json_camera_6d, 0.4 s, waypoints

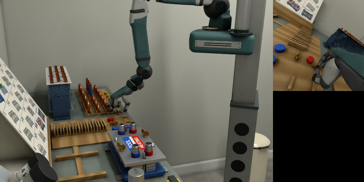R -89 107 1421, -6 99 14, -100 -7 6, 3, tips 18 33 106, 19 59 108, 7 44 67. Base. Camera 526, 0 -96 -28
{"arm": {"position": [-0.089, 0.107, 1.421], "rotation": [-0.064, 0.133, -0.989, -0.996, -0.068, 0.055], "gripper": 0.003, "thumb": [0.018, 0.033, 0.106], "index": [0.019, 0.059, 0.108], "middle": [0.007, 0.044, 0.067]}, "base": [0.000, 0.000, 0.000]}

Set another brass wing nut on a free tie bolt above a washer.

{"arm": {"position": [-0.086, 0.081, 1.320], "rotation": [0.126, 0.133, -0.983, -0.992, -0.017, -0.129], "gripper": 0.000, "thumb": [0.018, 0.036, 0.104], "index": [0.019, 0.054, 0.106], "middle": [0.007, 0.044, 0.064]}, "base": [0.000, 0.000, 0.000]}
